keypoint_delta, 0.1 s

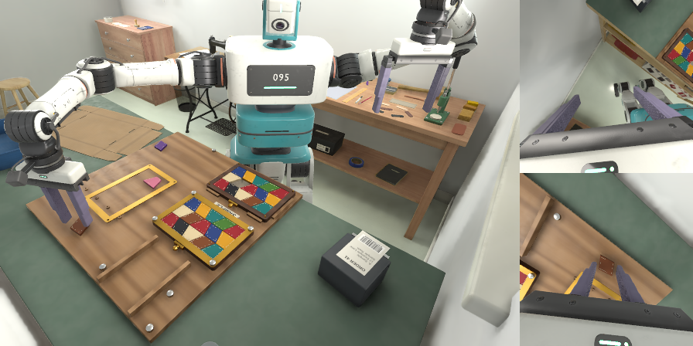R -443 556 525, 0 100 0, -98 0 18, 47. L 381 341 738, 0 100 0, -100 0 -7, 128. Base. Camera 602, 1 61 79, 100 -2 0

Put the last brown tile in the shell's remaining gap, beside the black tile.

R500503500 B500500500
